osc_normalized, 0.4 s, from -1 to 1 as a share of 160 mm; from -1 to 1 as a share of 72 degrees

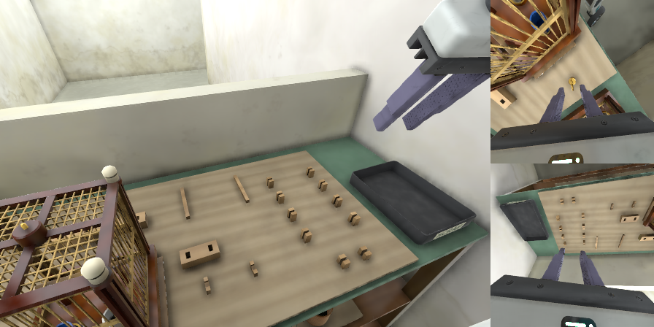R 343 -385 428, 47 -16 -87, 34 94 0, 39. L 481 383 121, 0 0 -100, -82 57 0, 40. Base. Head -25 37. Camera 149 -36 588, 72 -34 -60, -42 -91 0

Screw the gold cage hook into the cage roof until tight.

[0.000, 0.000, 0.000, 0.000, 0.000, 0.000, 0.40, 0.001, 0.001, -0.025, -0.003, 0.004, 0.003, 0.38, 0.000, 0.000, 0.000, 0.000, 0.000]
